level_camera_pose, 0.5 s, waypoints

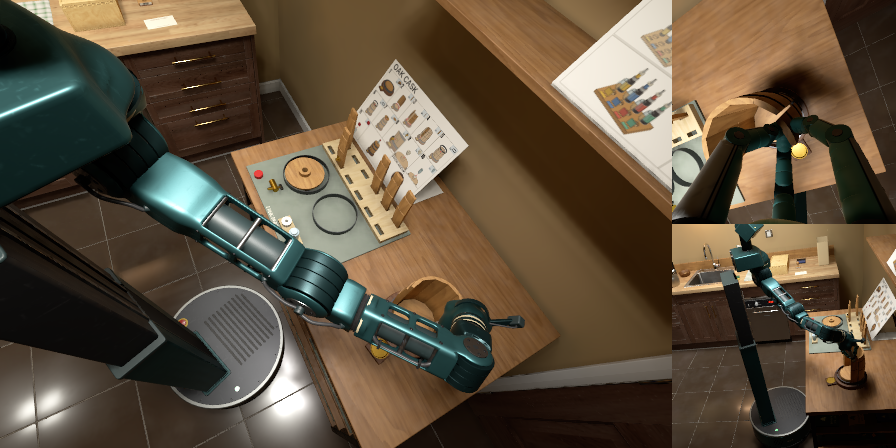R 355 711 156, 26 95 17, -44 27 -86, 3, tips 0 -7 151, 15 9 152, -5 3 151. Base. Camera 925, 10 86 49, 99 -12 0
R589678289526595517456527414003t500500500i500500500m500500500 B500500500

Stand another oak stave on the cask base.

R589681289527595516456527414026t500523484i468481476m528484474
